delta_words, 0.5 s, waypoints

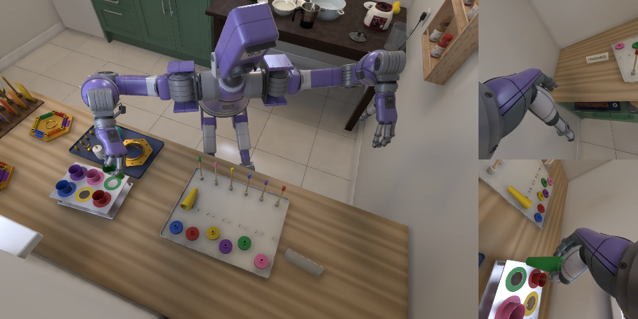R -394 744 460, -40 84 -38, 73 4 -68, 34, tips 15 22 124, 23 70 125, 6 72 125, -10 42 56. L 486 644 573, 0 100 0, -15 0 99, 96, tips 15 12 123, 21 -106 124, 4 -106 125, -13 -107 122. Base. Camera 944, 4 83 56, 100 -5 0

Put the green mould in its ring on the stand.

R left 40 down 8 away 12 tipnear 10 cw 3 tipleft 7 close 15t501513497i499493498m500493498r500500500 L right 0 B500500500
